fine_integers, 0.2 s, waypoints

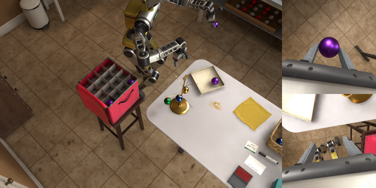R 389 -252 979, 6 -1 -100, -31 -95 -1, 78. L 540 339 852, 39 9 -92, 23 -97 0, 59. Base. Camera 592 -1433 2569, -20 45 -87, 93 36 -3
38853,-25188,97900,-30969,5000,-874,7754,53974,33869,85246,-30102,-3439,-6278,5850,0,0,0

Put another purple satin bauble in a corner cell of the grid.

43732,-24121,95588,-31052,4039,-2326,7754,53989,33891,85217,-30106,-3441,-6273,5602,4,-1,-2
